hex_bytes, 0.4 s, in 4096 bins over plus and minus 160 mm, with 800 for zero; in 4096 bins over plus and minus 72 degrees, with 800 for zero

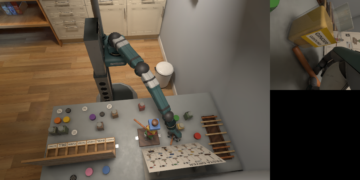R 315 1115 235, -21 91 -37, 91 5 -42, 1, tips 18 33 106, 19 56 107, 6 44 70. Base. Camera 1115, 3 86 51, 100 -3 0

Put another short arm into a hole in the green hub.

7ED7FF7CD800800800FFF8008008008008008008018017D8800800800
